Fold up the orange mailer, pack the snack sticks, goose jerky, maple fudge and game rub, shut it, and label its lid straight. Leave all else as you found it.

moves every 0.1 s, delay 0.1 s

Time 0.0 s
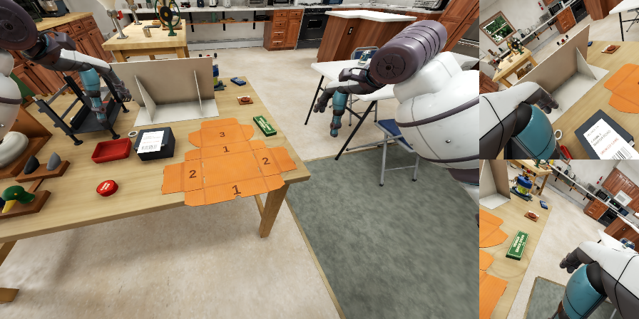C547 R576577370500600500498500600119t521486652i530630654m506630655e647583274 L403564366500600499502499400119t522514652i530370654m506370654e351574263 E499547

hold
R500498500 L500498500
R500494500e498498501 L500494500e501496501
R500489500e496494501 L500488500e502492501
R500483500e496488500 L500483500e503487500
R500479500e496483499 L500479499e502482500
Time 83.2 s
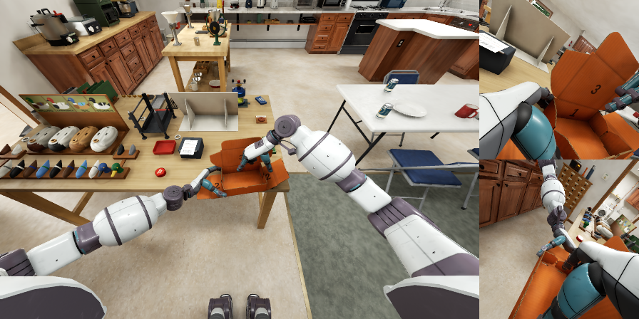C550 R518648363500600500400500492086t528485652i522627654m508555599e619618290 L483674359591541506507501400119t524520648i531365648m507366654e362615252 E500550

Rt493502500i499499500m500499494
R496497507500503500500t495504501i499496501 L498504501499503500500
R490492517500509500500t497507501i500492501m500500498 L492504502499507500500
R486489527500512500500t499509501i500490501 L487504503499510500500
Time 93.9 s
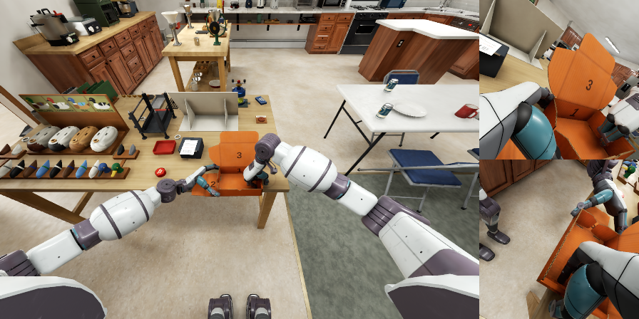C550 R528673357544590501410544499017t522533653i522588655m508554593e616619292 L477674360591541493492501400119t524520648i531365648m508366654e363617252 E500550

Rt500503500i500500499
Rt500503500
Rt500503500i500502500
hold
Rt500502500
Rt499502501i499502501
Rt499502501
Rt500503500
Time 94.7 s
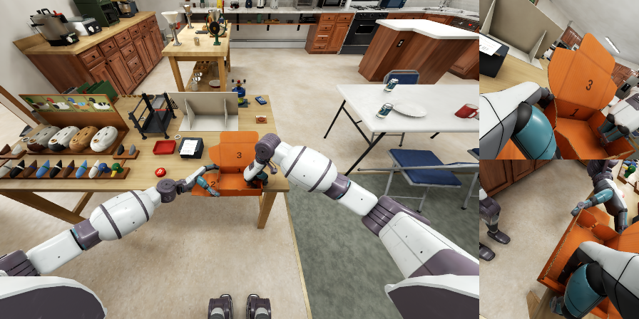C550 R528673357544590501410544499013t521538653i522589654m508554593e616619292 L477674360591541493492501400119t524520648i531365648m508366654e363617252 E500550

Rt500505499
Rt500505499
Rt500504500
Rt500498500i500500501
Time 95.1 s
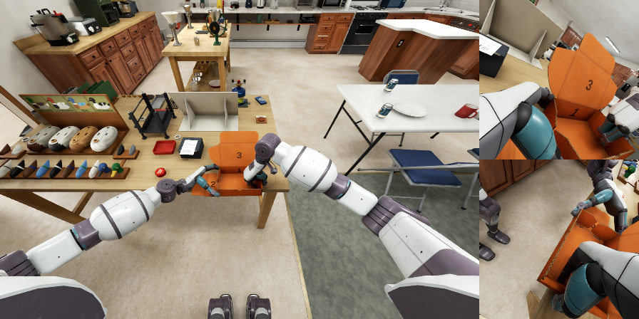C550 R528673357544590501410544499008t521543653i522589655m508554593e616619292 L477674360591541493492501400119t524520648i531365648m508366654e363617252 E500550

Rt501503499i501493499m500500498
Rt501505498m500500497
Rt500505499m500500496
Rt500505499i501495499m500500497
Ri501494499m500500497
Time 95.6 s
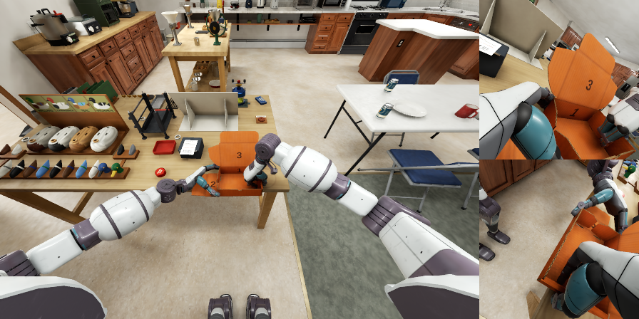C550 R528673356544590501410544499005t522545652i523585654m509554590e616619292 L477674360591541493492501400119t524520648i531365648m508366654e363617252 E500550

Rt500505499
Rt501506498i501493499m500500498
Rt501507498i501493499m500500498
Rt501508498i501493499m500500498
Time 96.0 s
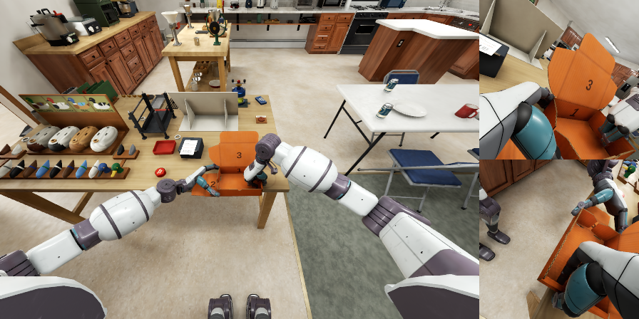C550 R528673357544590501410544499002t522546652i523582654m509554587e616619291 L477674360591541493492501400119t524520648i531365648m508366654e363617252 E500550

Rt501508498i501492498m500500498
Rt501509498i501491498
Rt501510497i501492498m500500498
Rt501512496i501493498
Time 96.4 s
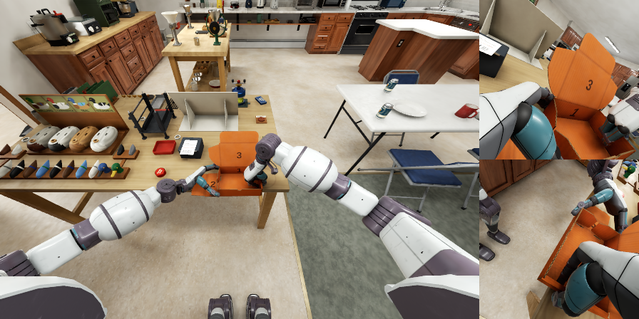C550 R528673357543590501410543499000t522548652i524578653m509555585e616619291 L477674360591541493492501400119t524520648i531365648m508366654e363617252 E500550

Rt501513496i501492498
Rt501513496i501491498m500500499
Rt501514496
Rt502515495i502490497m500500498
Ri502489497
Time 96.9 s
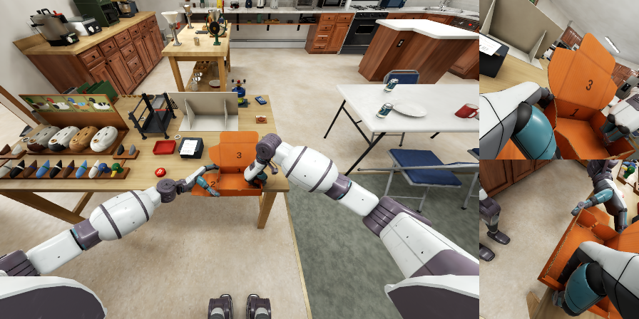C550 R528673357543590501410543499000t522549652i524578654m509555583e616619291 L477674360591541493491501400119t524520648i531365648m508366654e363617252 E500550

Rt502516494i502488496
R499499500500500505500t502517494i502487496m500501499
R501498500500500513500i502486495m500501498
R502497500500500519500t502519493i502485495
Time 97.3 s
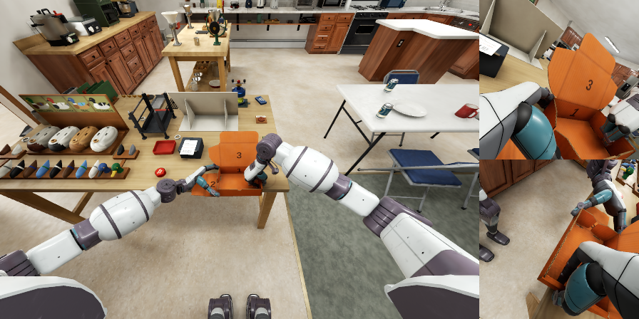C550 R528673356538592501408538499000t522550652i524577653m509555581e619619288 L477674360591541492491501400119t524520648i531365648m508366654e363617252 E500550

R503496500500500521500t502520492i502485495
R503496501500500522500t503521492m500500499
R504497501500500521500t503522491i502488496
R503499501500500515500t503523491
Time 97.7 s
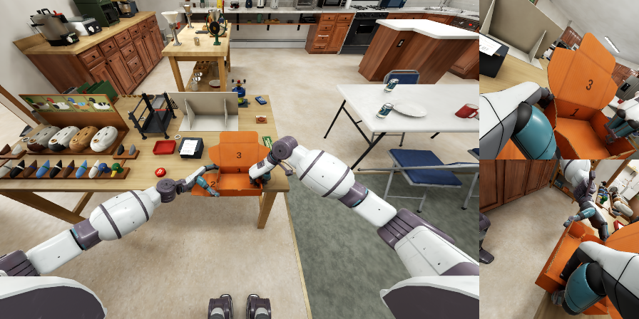C550 R528672356510599501401510498000t522548652i524573652m509557579e626621278 L477674360591541492491501400119t524520648i531365648m508366654e363617252 E500550

hold
R500499501500501503500t503524490
hold
R499500500
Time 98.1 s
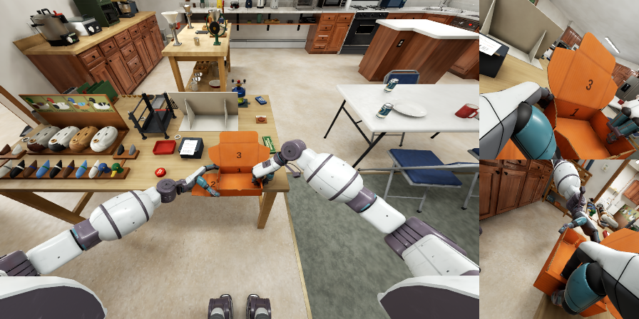C550 R528672357501600501400501498000t523549652i524573652m509557578e627621276 L477674360591541493492501400119t524520648i531365648m508366654e363617252 E500550

Rt502521492i501490497 Lt497489502i500509502m499517502
R499503500t502520493i501492498 L500503500t498496501i500504501m500507501
R499506500499500500500t502518493i501493498 L500502500t500501500i500499500m500499500
R499508499i501494498
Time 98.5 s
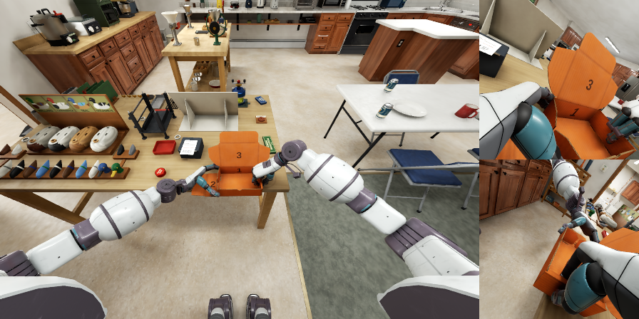C550 R528672357501600501400501498000t523549653i524573653m509557578e627622276 L477675360591541493492501400119t524521648i531364647m508365654e363617252 E500550

R499509499t502517494 Lt500501499i500499499m500500499
R499511499i500495499 L501501500m500500499
R500512499t502516494i500496499 Lt499502498i500498498m500498499
R500513499t501516495i501493498 Lt501506496i499493495m499495496
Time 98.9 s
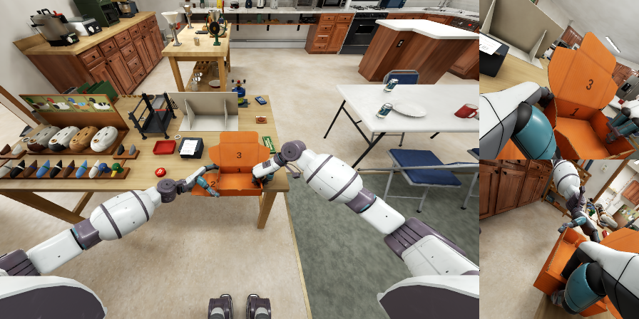C550 R528673357501600501400501498000t523548653i524573653m509557577e627622276 L477675360591541493492500400119t524523647i531362646m508363652e363616253 E500550

R500515499 Lt496505497i499489493m498493493
R500516499t500515495 Lt497503498i499491495m498493493
R500517499 Li499496499m499497497
Rt501516494
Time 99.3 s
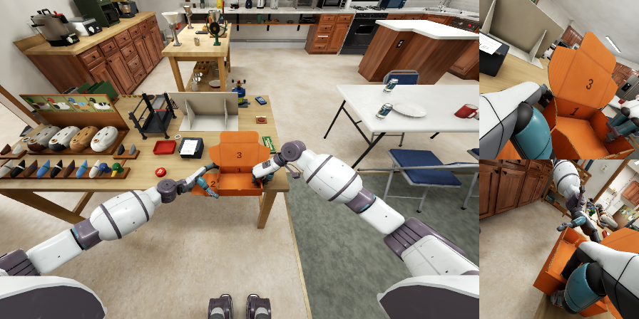C550 R528673357501600502400501498000t522547653i525571652m509557576e627622277 L478675360591541493492500400119t521528644i530352640m506355645e363616253 E500550

Li500501502m499501501
Ri501495498 Li500502502
Li500503502
Li500503502
Li500503502
Li500502502
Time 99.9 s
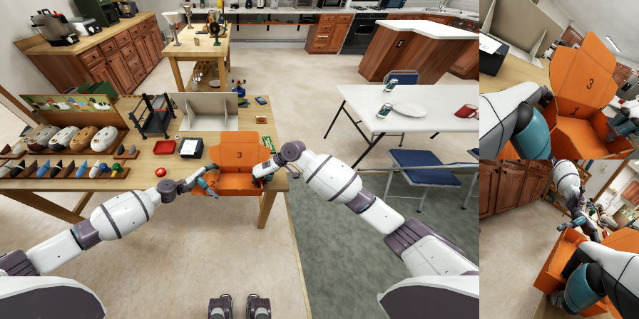C550 R528673357501600502400501498000t522547653i525571652m509557575e627622276 L478675360591541492492500400119t521528644i530355643m506356646e363616253 E500550

L500499503
hold
hold
L500500502
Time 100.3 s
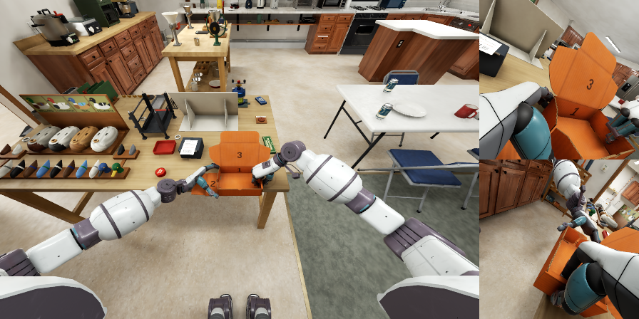C550 R528673357501600502400501498000t523547653i525571652m509557575e627622276 L478674360591541493492500400119t521527644i530357645m506356646e363616253 E500550

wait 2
R501518499
R501519499
hold
R501520499
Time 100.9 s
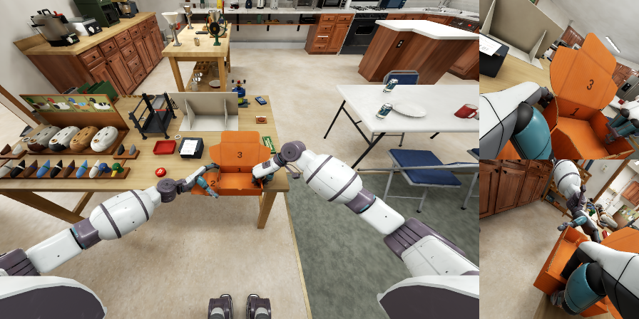C550 R528673358501600502400501498000t523547653i525571652m509557575e627622277 L478674360591541493492500400119t521527644i530357645m506356646e363616253 E500550

hold
hold
R501516499
R501513499
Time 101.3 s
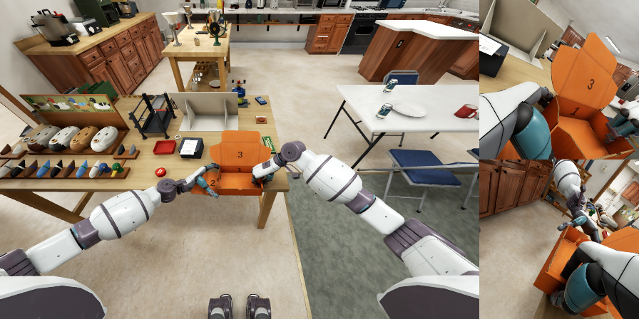C550 R528673358501600502400501498000t523547653i525571652m509556575e627622276 L478674360591541493492500400119t521527644i530357645m506356646e363616253 E500550

R500510499
R500507499
R500504499
R500501499
